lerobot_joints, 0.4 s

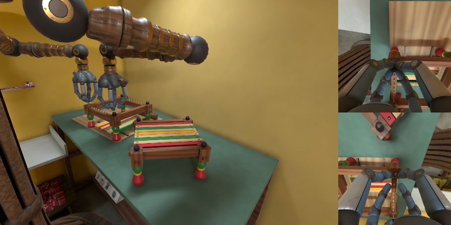R joints 34 81 -99 135 77 -90 -24, 431 -40 217, 0 0 -100, -58 81 0, 36, tips 0 -28 179, 28 0 179, 0 28 179, -28 0 179. L joints 62 79 -101 134 75 -90 -71, 483 224 199, 0 0 -100, 82 58 0, 15, tips 0 16 178, 17 0 178, 0 -19 178, -17 0 178. Torso joints 387. Base. Camera -201 -662 517, 85 39 -37, 43 -90 3
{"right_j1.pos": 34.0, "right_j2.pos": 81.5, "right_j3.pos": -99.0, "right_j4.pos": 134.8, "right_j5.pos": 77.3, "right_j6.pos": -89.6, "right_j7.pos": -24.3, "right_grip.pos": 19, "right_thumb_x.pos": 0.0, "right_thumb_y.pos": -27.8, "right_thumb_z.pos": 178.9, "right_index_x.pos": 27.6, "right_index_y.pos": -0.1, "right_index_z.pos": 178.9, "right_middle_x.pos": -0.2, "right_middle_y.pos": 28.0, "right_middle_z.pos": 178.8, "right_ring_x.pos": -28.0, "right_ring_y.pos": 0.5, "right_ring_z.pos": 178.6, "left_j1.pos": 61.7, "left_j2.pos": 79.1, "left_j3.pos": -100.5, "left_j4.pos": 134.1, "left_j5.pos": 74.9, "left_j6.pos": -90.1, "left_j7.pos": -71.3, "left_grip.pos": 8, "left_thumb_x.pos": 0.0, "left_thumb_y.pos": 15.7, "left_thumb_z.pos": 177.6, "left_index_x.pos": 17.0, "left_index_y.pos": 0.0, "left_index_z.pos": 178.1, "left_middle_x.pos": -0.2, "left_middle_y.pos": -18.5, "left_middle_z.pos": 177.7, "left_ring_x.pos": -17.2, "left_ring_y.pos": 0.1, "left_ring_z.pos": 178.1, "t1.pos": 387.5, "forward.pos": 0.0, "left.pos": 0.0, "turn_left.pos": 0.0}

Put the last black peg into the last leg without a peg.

{"right_j1.pos": 34.0, "right_j2.pos": 81.5, "right_j3.pos": -98.9, "right_j4.pos": 134.7, "right_j5.pos": 77.4, "right_j6.pos": -89.7, "right_j7.pos": -24.3, "right_grip.pos": 18, "right_thumb_x.pos": 0.0, "right_thumb_y.pos": -28.2, "right_thumb_z.pos": 178.8, "right_index_x.pos": 28.7, "right_index_y.pos": -0.2, "right_index_z.pos": 179.0, "right_middle_x.pos": -0.3, "right_middle_y.pos": 27.9, "right_middle_z.pos": 178.8, "right_ring_x.pos": -27.9, "right_ring_y.pos": 0.5, "right_ring_z.pos": 178.6, "left_j1.pos": 62.0, "left_j2.pos": 77.5, "left_j3.pos": -103.6, "left_j4.pos": 133.0, "left_j5.pos": 71.6, "left_j6.pos": -88.8, "left_j7.pos": -71.9, "left_grip.pos": 0, "left_thumb_x.pos": 0.0, "left_thumb_y.pos": -5.1, "left_thumb_z.pos": 164.6, "left_index_x.pos": -17.0, "left_index_y.pos": -2.0, "left_index_z.pos": 154.1, "left_middle_x.pos": 0.6, "left_middle_y.pos": 14.3, "left_middle_z.pos": 154.9, "left_ring_x.pos": 16.6, "left_ring_y.pos": 0.1, "left_ring_z.pos": 153.4, "t1.pos": 387.0, "forward.pos": 0.0, "left.pos": 0.0, "turn_left.pos": 0.0}
